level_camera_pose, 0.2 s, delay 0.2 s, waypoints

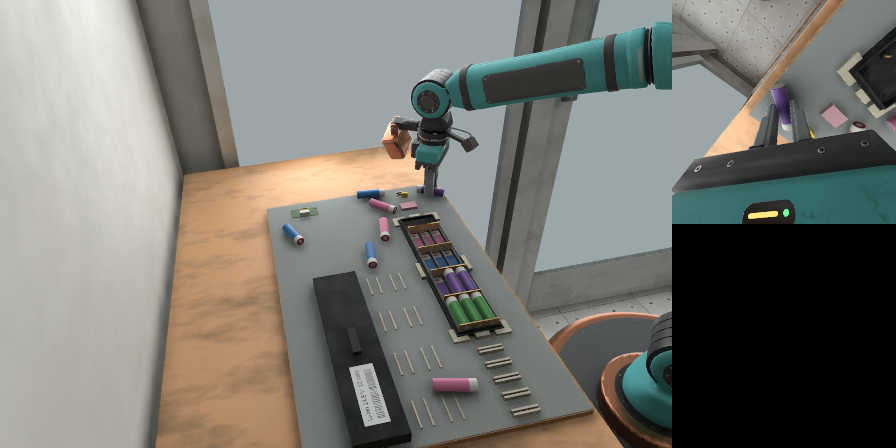R 182 616 985, 0 100 1, -41 1 -91, 18. Camera 648, -3 58 81, 100 6 0
R546654496500600501459501409018

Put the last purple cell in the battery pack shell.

R545648494500600500458500409015
